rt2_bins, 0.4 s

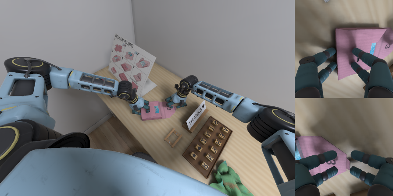R 496 -38 7, -5 13 -99, 41 -90 -14, 23, tips 19 -20 109, 19 20 109, -19 19 109, -19 -20 109. L 394 142 27, 14 -31 -94, 38 -86 34, 34, tips 18 25 131, 19 -25 131, -19 -25 131, -19 25 131. Base. Camera 122 23 586, 54 18 -82, 31 -95 0

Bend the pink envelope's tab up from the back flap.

0 127 130 121 113 122 128 202 128 128 128 128 128 128 128 128 128 128 128 128 128 128 128 128 128 128 177 128 128 128 128 128 128 128 128 128 128 129 128 128 128 128
